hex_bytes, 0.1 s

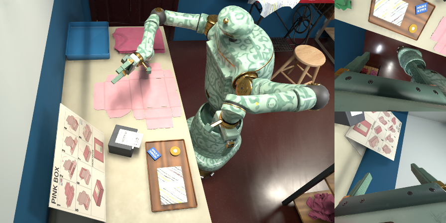R -151 870 857, -61 9 -79, 28 -91 -32, 110. L 283 844 525, 0 100 0, -25 0 97, 110. Base. Camera 1123, 8 79 61, 100 -10 0

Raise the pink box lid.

6E670B7E691B6D99A2000800800800800800800000800800800
